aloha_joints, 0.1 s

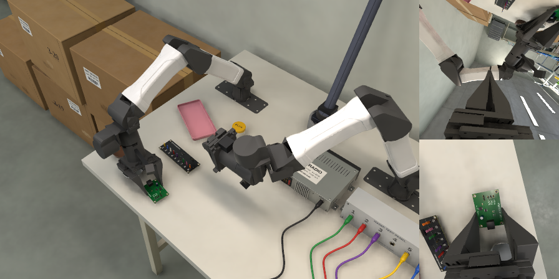R joints -2 48 67 62 69 96, 541 -220 14, 5 35 -93, 99 -14 0, 49. L joints 34 29 95 -23 31 -2, 422 -120 172, -7 -99 -10, 99 -5 -14, 0. Camera 929 387 995, -48 -47 -74, -69 72 -1
[0.594, 0.510, 1.657, -0.395, 0.537, -0.028, 0.00, -0.043, 0.839, 1.171, 1.090, 1.210, 1.677, 0.65]

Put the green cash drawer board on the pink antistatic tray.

[0.594, 0.510, 1.657, -0.395, 0.537, -0.028, 0.00, -0.043, 0.837, 1.161, 1.134, 1.209, 1.677, 0.52]
